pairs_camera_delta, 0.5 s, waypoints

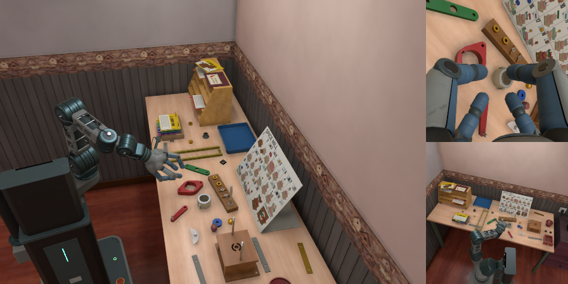R -159 130 1514, 71 44 55, 35 45 -82, 43, tips 0 -31 158, 31 0 158, 0 31 157, -31 0 157. Base. Camera 1184, 1 -79 -61

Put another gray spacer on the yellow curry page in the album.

position x=+0 y=+0 z=+0 grip=+1 thumb thumb_x=+0 thumb_y=+1 thumb_z=+0 index index_x=+0 index_y=+0 index_z=+0 middle middle_x=+0 middle_y=+0 middle_z=+0 ring ring_x=+0 ring_y=+0 ring_z=+0 | base forward=-106 left=-1 turn_left=+1.3
